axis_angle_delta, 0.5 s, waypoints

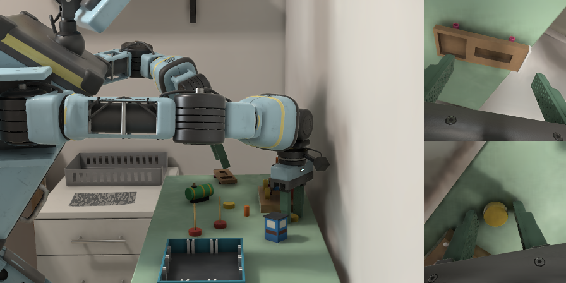R 627 -121 14, 0 -1 -100, -67 -74 1, 43. L 512 257 55, 34 3 -94, -8 100 0, 94. Base. Camera 307 -1585 509, 10 97 -21, 99 -10 -2

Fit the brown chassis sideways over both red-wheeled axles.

right position: 0.0 0.0 0.1; gripper: 2.1
left position: 0.0 0.0 -0.4
